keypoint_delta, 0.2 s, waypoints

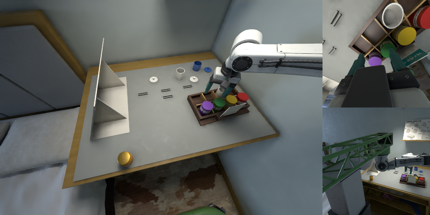R 267 409 344, 0 100 0, 95 0 -33, 72. Base. Head -12 58. Camera 547, 0 85 53, 100 0 0

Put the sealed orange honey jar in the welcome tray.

R454499468499501498501501503 B500500500
